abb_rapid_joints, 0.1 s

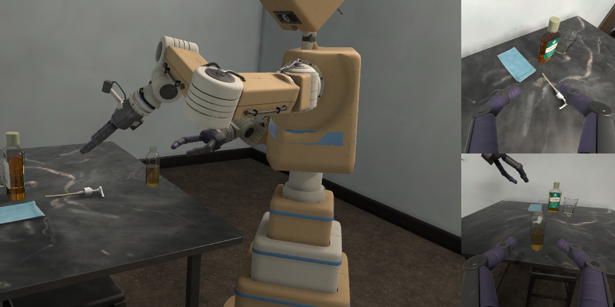R joints 29 21 -75 124 17 -40 113, 364 78 95, 60 77 -20, 79 -61 0, 61, tips 0 -40 146, 0 37 147. L joints 92 69 -69 127 -79 -32 -115, 492 385 171, 76 5 -65, 17 -98 13, 59, tips 0 41 146, 0 -35 147. Torso joints 365. Camera -29 1351 460, 19 -95 -27, -98 -21 6
T_ROB_R: MoveAbsJ [29.2,20.9,-75.1,123.6,16.8,-39.8,112.8], vmax, fine, tool0;
T_ROB_R: g_MoveTo 60.7;
T_ROB_R: Set_thumb [0.0,-40.4,146.2];
T_ROB_R: Set_index [0.0,36.9,146.8];
T_ROB_L: MoveAbsJ [91.9,69.0,-69.4,127.5,-79.2,-32.0,-115.5], vmax, fine, tool0;
T_ROB_L: g_MoveTo 59.1;
T_ROB_L: Set_thumb [0.0,40.7,146.5];
T_ROB_L: Set_index [0.0,-35.0,147.0];
Set_torso [365.0];

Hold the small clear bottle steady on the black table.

T_ROB_R: MoveAbsJ [29.5,20.5,-75.0,122.8,16.4,-39.5,113.2], vmax, fine, tool0;
T_ROB_R: g_MoveTo 48.2;
T_ROB_R: Set_thumb [0.0,-37.7,146.2];
T_ROB_R: Set_index [0.0,30.6,145.8];
T_ROB_L: MoveAbsJ [107.5,55.4,-91.5,126.4,-85.3,-34.8,-92.3], vmax, fine, tool0;
T_ROB_L: g_MoveTo 52.6;
T_ROB_L: Set_thumb [0.0,36.2,145.5];
T_ROB_L: Set_index [0.0,-25.0,145.0];
